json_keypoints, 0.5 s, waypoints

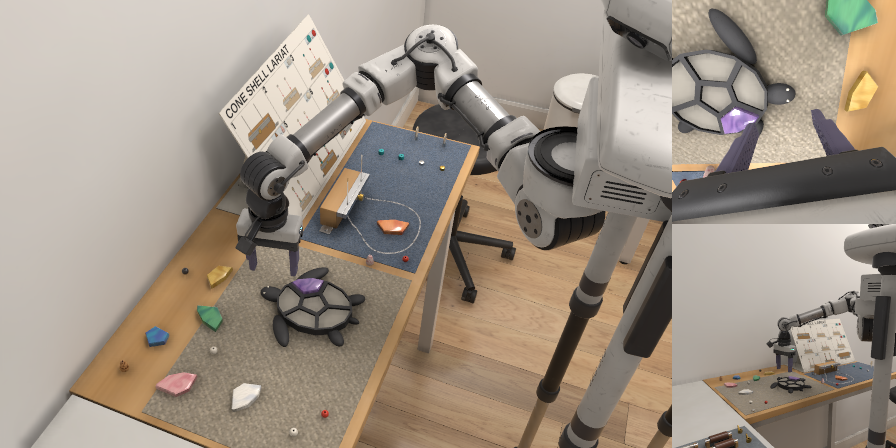R 711 13 57, 0 0 -100, 100 10 0, 69. Base. Camera 351 832 1040, 20 -69 -70, -96 -28 0
{"arm": {"points": [711.8, 12.9, 177.3, 667.2, 8.9, 57.5, 755.5, 17.5, 57.2]}, "base": [0.0, 0.0, 0.000]}

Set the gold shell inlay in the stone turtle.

{"arm": {"points": [822.3, 24.6, 167.1, 780.3, 40.2, 47.3, 863.1, 8.7, 46.9]}, "base": [-0.1, -0.1, 0.000]}
